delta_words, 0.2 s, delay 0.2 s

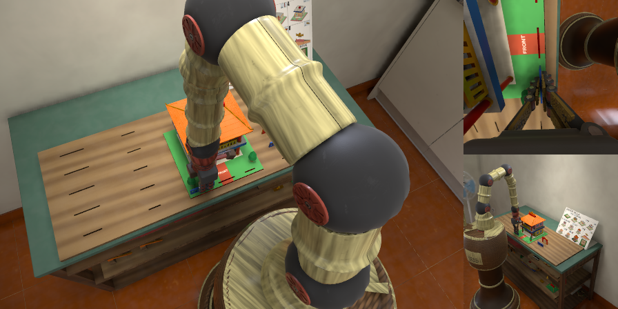R -34 937 385, 0 100 0, 42 0 -91, 3. Base. Camera 984, 5 88 47, 100 -6 0

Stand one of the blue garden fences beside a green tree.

R down 1 tipaway 0 open 17 B500500500
